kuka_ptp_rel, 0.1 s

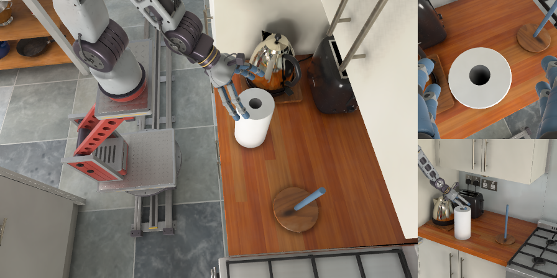R joints 25 3 145 1 -12 89, 591 -198 285, 63 -29 -72, -42 -91 0, 126, tips 19 -74 146, 18 74 147, -18 74 147, -18 -74 147. Torso joints 580. Camera 489 -616 924, -3 41 -91, 99 -8 -7

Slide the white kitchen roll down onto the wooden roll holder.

PTP_REL {A1 -0.53, A2 0.35, A3 0.41, A4 1.25, A5 -0.74, A6 -1.16}
